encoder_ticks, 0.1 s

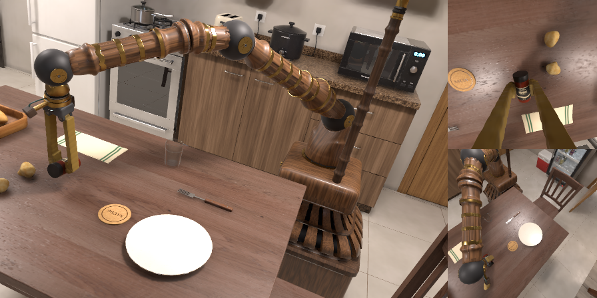R joints -52 60 45 -9 80 -34, 768 876 89, 7 -15 -99, 100 -4 8, 42. Camera 48 1678 735, 24 -86 -46, -92 -35 17
1458,2728,2559,1950,2953,1663,42

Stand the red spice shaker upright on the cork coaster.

1459,2704,2600,1957,2909,1672,32
